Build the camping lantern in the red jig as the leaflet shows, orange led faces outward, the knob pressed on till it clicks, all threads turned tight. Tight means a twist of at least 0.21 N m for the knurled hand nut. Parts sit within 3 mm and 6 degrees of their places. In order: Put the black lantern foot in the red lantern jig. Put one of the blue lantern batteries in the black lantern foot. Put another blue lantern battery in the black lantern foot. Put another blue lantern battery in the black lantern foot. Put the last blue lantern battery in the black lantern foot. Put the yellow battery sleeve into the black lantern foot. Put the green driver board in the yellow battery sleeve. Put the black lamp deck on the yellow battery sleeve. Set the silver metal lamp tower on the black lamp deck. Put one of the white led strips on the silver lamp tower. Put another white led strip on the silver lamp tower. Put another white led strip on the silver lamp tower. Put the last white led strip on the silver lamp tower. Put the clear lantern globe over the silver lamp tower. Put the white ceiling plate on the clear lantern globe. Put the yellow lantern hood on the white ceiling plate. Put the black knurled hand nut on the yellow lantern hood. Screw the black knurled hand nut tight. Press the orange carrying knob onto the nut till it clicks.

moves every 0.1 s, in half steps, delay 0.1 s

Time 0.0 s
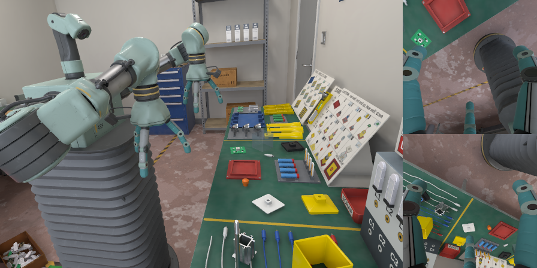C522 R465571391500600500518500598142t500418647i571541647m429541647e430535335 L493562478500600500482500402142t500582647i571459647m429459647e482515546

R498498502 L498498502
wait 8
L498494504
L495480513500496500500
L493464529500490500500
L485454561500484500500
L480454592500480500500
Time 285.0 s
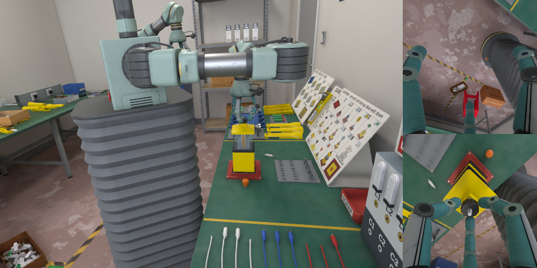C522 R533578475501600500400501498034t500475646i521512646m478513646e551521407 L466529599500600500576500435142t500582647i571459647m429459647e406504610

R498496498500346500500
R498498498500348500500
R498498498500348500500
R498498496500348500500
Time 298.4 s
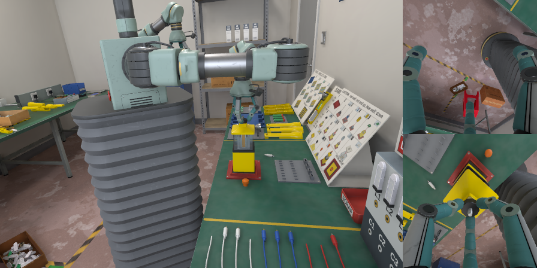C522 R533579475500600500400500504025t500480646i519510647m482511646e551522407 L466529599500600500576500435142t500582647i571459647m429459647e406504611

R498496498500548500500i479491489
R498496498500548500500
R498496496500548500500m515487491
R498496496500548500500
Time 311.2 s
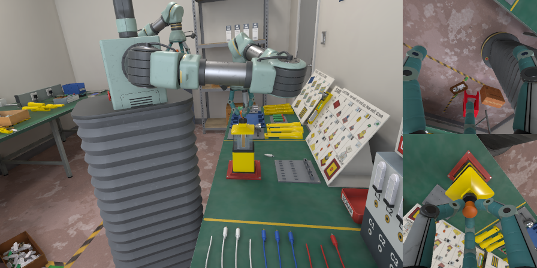C522 R533573475500600500492500600020t500482646i515509647m484509646e550531409 L466529599500600500576500435142t500582647i571459647m429459647e406504611

R498498498
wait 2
R498500498
R498504498t500508497i491493495m509495496
R498508498
R498510498
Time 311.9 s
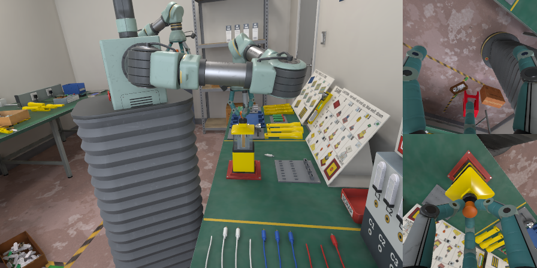C522 R533573475500600500492500600020t500482646i515509647m484509646e550531409 L466529599500600500576500435142t500582647i571459647m429459647e406504611

R498510498
R498512498i490493495m510494495
R498512498t500510496i489492494m511494495
Rt500511495i487492493m513493494
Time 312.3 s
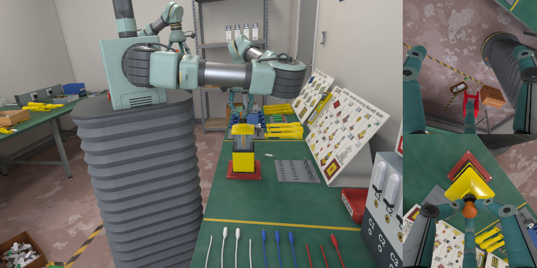C522 R533574475500600501492499600020t500482647i515508646m484509646e550532409 L466529599500600500576500435142t500582647i571459647m429459647e406504610

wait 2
R498504498
R498498498t500508496i490494495m510494495
Rt500503499i496498499m503498499
R498498498t500499500i501500500m499500500
Rt500498500i502501500m498501500
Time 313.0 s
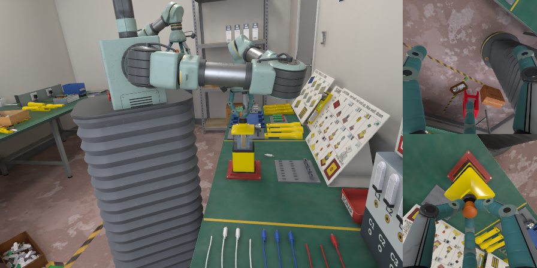C522 R533574475500600500492500600020t500481646i515509647m484509646e550532409 L466529599500600500576500435142t500582647i571459647m429459647e406504611

Rt500497500i503502500m497502500
Rt500497500
Ri502501500
Ri502501500
Rt500499500
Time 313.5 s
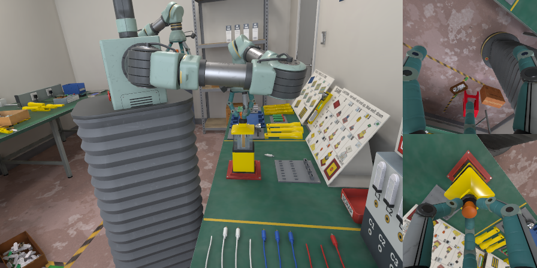C522 R533574475500600500492500600028t500477647i519510647m481511646e550532409 L466529599500600500576500435142t500582647i571459647m429459647e406504611

Ri501501500m499501500
Ri501501500
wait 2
R498476498
R500454498
R504426496
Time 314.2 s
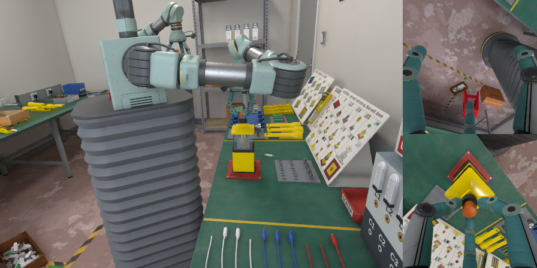C522 R533573475500600500492500600031t500477647i520512647m480512646e550532409 L466529599500600500576500435142t500582647i571459647m429459647e406504611

R515414494
R537418490
R564432485
R585454479
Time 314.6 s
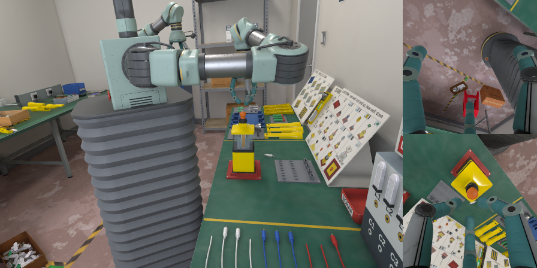C522 R537560475500600501492499600031t500477647i520512647m480512646e551522409 L466529599500600500576500435142t500582647i571459647m429459647e406504611

R595470476
R597478476
R595482478
R580484482
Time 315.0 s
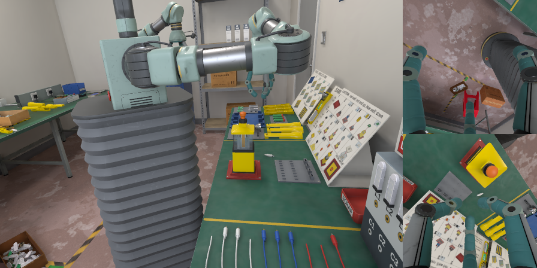C522 R552555472500600501492499600031t500477647i520512647m480512646e550515404 L467529599500600500576500435142t500582647i571459647m429459647e406504611

R560488486
R533490491
R515494494
hold
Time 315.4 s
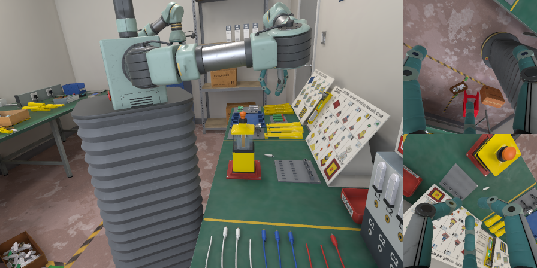C522 R562553470500600500492499600031t500477647i520512647m480512646e550512403 L466529599500600500576500435142t500582647i571459647m429459647e406504610

hold
hold
hold
hold
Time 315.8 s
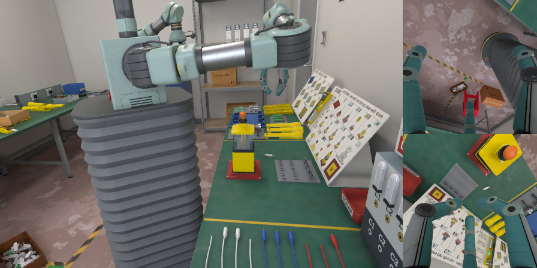C522 R562553470500600500492500600031t500477647i520512647m480512646e550512403 L466529599500600500576500435142t500582647i571459647m429459647e406504610

hold
hold
hold
hold
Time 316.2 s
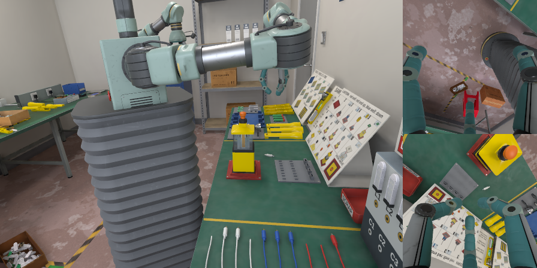C522 R562553470500600500492500600031t500477647i520512647m480512646e550512403 L466529599500600500576500435142t500582647i571459647m429459647e406504611

done
